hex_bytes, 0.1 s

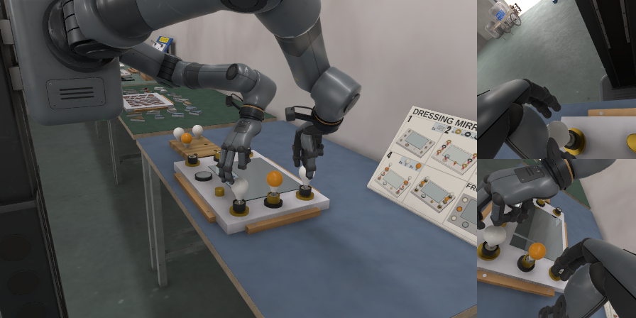R 160 323 789, 0 100 0, -10 0 99, 51, tips 16 13 124, 27 81 125, 6 80 125, -13 40 67. L -3 368 864, 4 100 6, 48 -7 87, 67, tips 17 -5 124, 27 -88 125, 6 -89 125, -13 -41 65. Base. Camera 507, 0 36 93, 100 -1 0

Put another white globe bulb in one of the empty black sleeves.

8008008008008008007758008008008008008008008008008008008008F68A48088098037834C2800800800800800800800800800800800800800800800
